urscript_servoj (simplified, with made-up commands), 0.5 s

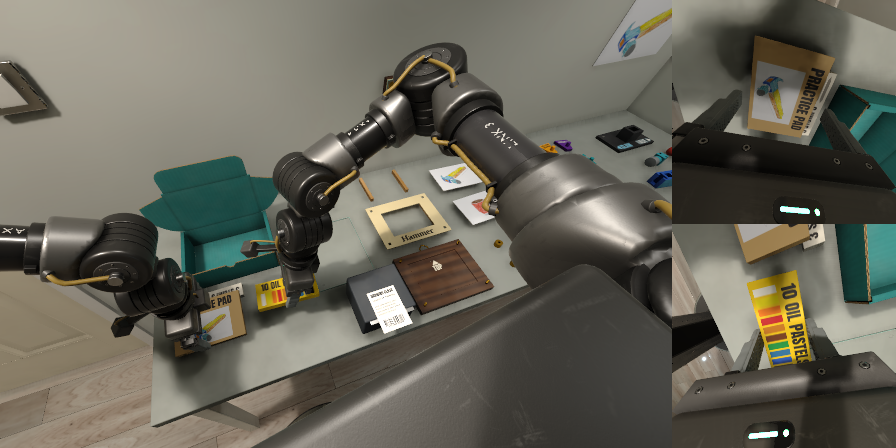R joints 90 18 -113 118 -56 -16 -75, 418 -64 90, 6 24 -97, 99 -17 1, 58. L joints 94 14 -124 114 -57 -18 90, 451 125 60, 15 -2 -99, 98 -11 15, 110. Torso joints 760. Base. Head -26 52. Camera 118 -34 670, 56 -27 -78, -44 -90 0
right: servoj([1.5654, 0.3090, -1.9701, 2.0578, -0.9727, -0.2733, -1.3129])
right: rq_move(121)
left: servoj([1.6323, 0.2385, -2.1711, 1.9847, -0.9989, -0.3172, 1.5645])
left: rq_move(0)
set_torso([0.760])
set_base([0.000, 0.000, 0.0000])
set_head([-0.4509, 0.8992])

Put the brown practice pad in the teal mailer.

right: servoj([1.5683, 0.3098, -1.9686, 2.0610, -0.9741, -0.2719, -1.3101])
right: rq_move(131)
left: servoj([1.5605, 0.2280, -2.1870, 1.9038, -0.9642, -0.3482, 1.5006])
set_base([0.000, 0.000, -0.0004])
